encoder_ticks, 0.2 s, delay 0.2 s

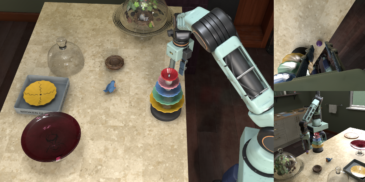R joints 19 43 -40 99 34 51 -37, 377 -377 80, 0 0 -100, -59 -81 0, 48. Torso joints 440. Base. Camera 304 623 1143, 16 -62 -77, -97 -24 0
2259,2540,1595,3171,2439,2627,1626,48,440,0,0,2048

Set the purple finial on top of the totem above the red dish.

2267,2552,1606,3174,2448,2610,1620,48,440,0,0,2048
